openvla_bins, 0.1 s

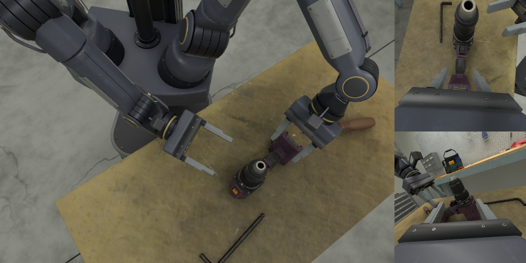R 50 55 684, 87 48 -13, -49 87 -7, 77. L 217 36 703, -38 60 70, -63 -72 28, 62. Camera 787, 1 -37 -93

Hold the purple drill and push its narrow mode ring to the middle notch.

128 128 128 128 128 128 178 128 128 128 128 128 128 144
